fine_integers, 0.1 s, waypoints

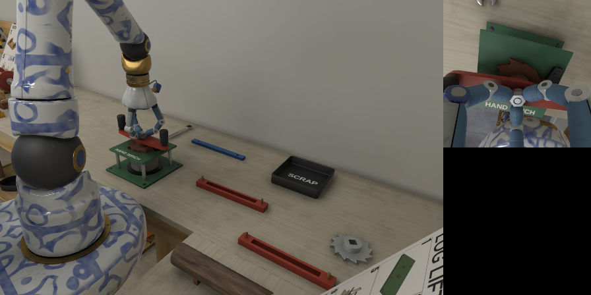R 364 207 109, 0 1 -100, -10 -99 -1, 17, tips 0 -16 133, 15 9 133, -15 8 134. Base. Camera -86 -556 517, 63 63 -46, 71 -70 3
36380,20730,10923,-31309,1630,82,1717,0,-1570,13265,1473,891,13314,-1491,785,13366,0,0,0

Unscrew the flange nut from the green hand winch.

36359,20697,10966,-30823,-5816,100,206,0,-664,12662,132,44,12315,-34,44,12266,8,-1,1
